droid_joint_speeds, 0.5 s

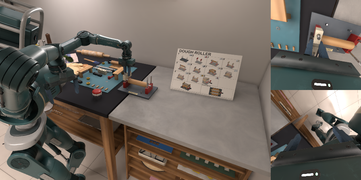R joints 152 40 -104 140 -38 76 -36, 199 -120 1133, 0 -1 -100, -84 -54 1, 110. L joints 108 39 -114 73 -73 83 79, 561 277 1011, 0 0 -100, 76 -65 0, 20. Torso joints 404. Base. Camera 365 -841 1573, 19 83 -52, 97 -22 0

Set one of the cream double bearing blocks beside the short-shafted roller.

[0.00, 0.00, 0.00, 0.00, 0.00, 0.00, 0.00, 0.00, -0.07, 0.00, -0.01, 0.00, -0.03, -0.07, 0.00, 1.00, 0.000, 0.000, 0.000, 0.000]
